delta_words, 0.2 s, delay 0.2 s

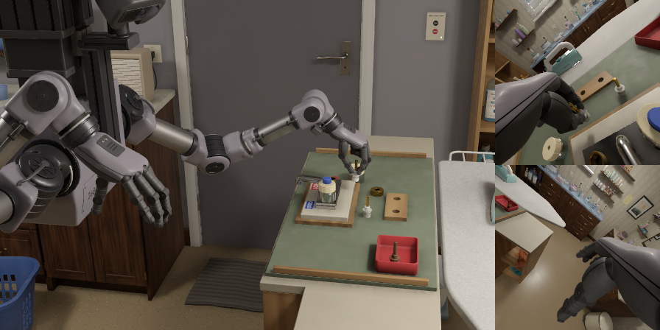R -211 510 1012, 0 100 0, 98 0 -21, 96, tips 15 -12 123, 26 105 124, 5 106 125, -16 106 122, -40 102 103. L 276 818 1832, 7 100 -1, -97 7 22, 5, tips 14 -38 123, 21 -59 125, 5 -57 123, -12 -43 56, -28 -40 51. Base. Camera 927, -2 40 92, 100 4 0

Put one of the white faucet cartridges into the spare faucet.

R right 0 L left 63 up 3 away 30 tipaway 0 close 5t503480492i499514495m500507497r500500500l500500501 B500500500
